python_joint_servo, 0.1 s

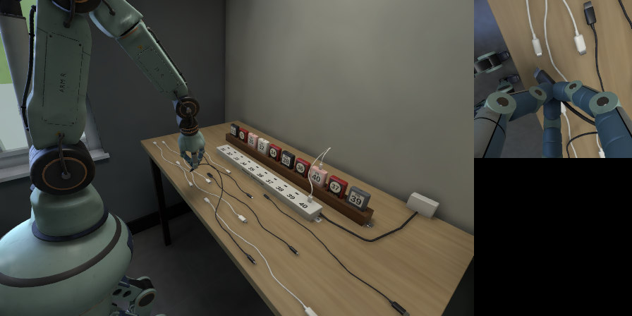R joints -3 3 135 21 26 34, 346 62 125, 15 17 -97, 67 -75 -3, 0, tips 0 -7 147, 7 3 147, -7 3 146. Torso joints 278. Base. Camera 29 -621 556, 53 70 -48, 81 -59 3
arm.servo_j([-0.057, 0.055, 2.355, 0.361, 0.462, 0.587])
arm.gripper.move(0.000)
arm.move_thumb(0.000, -0.007, 0.147)
arm.move_index(0.007, 0.003, 0.147)
arm.move_middle(-0.007, 0.003, 0.146)
torso.move(0.278)
base.move(0.000, 0.000, 0.000)

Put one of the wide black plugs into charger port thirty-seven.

arm.servo_j([-0.071, 0.037, 2.357, 0.179, 0.380, 0.652])
arm.move_thumb(0.000, 0.000, 0.143)
arm.move_index(-0.001, 0.000, 0.143)
arm.move_middle(0.001, -0.001, 0.142)
